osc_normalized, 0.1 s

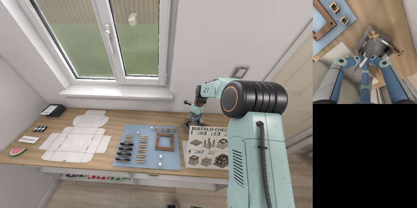R 570 -33 169, 0 -1 -100, 43 -90 1, 0, tips 0 -11 145, 4 5 145, -6 5 144. Base. Camera 54 215 790, 73 5 -69, 6 -100 0

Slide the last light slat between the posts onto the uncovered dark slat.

[0.001, -0.005, -0.029, 0.000, 0.007, -0.007, 0.31, 0.000, 0.000, 0.000, 0.000, 0.000, 0.000, 0.000, 0.000, 0.000, 0.000, 0.000, 0.000]
